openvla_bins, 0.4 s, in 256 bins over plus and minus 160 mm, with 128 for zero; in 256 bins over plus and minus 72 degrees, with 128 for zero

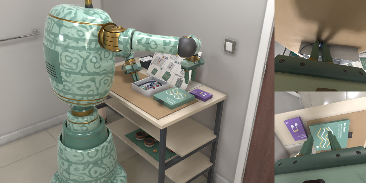R 291 -64 1649, 1 89 45, -75 30 -59, 43. L 1 -56 1915, 32 94 -11, 86 -24 45, 10. Base. Camera 844, -1 -89 -45

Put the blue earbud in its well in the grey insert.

128 128 128 128 128 128 100 129 102 114 130 129 131 18 128 128 128
